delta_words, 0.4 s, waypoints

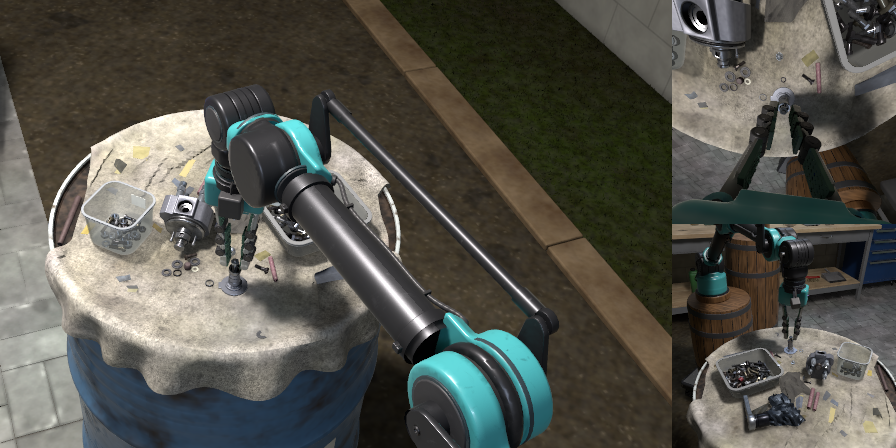R -52 933 896, 0 100 0, 98 0 -17, 18. Camera 1009, 7 69 72, 99 -11 0

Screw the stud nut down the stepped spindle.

R right 0 close 9
